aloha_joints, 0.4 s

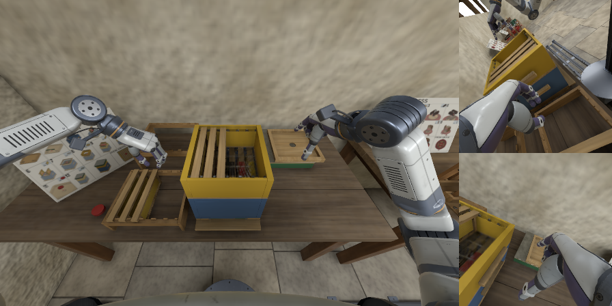R joints 38 46 -12 132 50 -98 51, 498 -227 358, 16 25 -95, 99 -6 15, 71, tips 15 -12 123, 15 103 124, 6 43 74, -10 40 66, -22 39 60. L joints 86 68 -85 101 121 -72 -61, 479 269 273, 0 0 -100, -1 100 0, 26, tips 15 -26 124, 24 -67 125, 7 -68 126, -10 -40 66, -22 -39 59. Torso joints 730. Base. Head 0 46. Camera 131 0 683, 70 0 -72, 0 -100 0
[1.497, 1.187, -1.485, 1.771, 2.105, -1.250, -1.069, 0.28, 0.015, -0.026, 0.124, 0.024, -0.067, 0.125, 0.007, -0.068, 0.126, -0.010, -0.040, 0.066, -0.022, -0.039, 0.059, 0.661, 0.799, -0.212, 2.310, 0.878, -1.703, 0.882, 0.74, 0.015, -0.012, 0.123, 0.015, 0.103, 0.124, 0.006, 0.043, 0.074, -0.010, 0.040, 0.066, -0.022, 0.039, 0.060, 0.730, 0.000, 0.000, 0.000, 0.001, 0.801]

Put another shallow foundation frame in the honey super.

[1.331, 1.256, -1.538, 1.667, 2.114, -1.169, -1.338, 0.28, 0.015, -0.026, 0.124, 0.024, -0.067, 0.125, 0.007, -0.068, 0.126, -0.010, -0.040, 0.066, -0.021, -0.039, 0.059, 0.657, 0.800, -0.212, 2.310, 0.875, -1.700, 0.881, 0.74, 0.015, -0.012, 0.123, 0.015, 0.106, 0.124, 0.006, 0.044, 0.074, -0.010, 0.040, 0.066, -0.021, 0.039, 0.060, 0.732, 0.000, 0.000, 0.000, 0.001, 0.801]
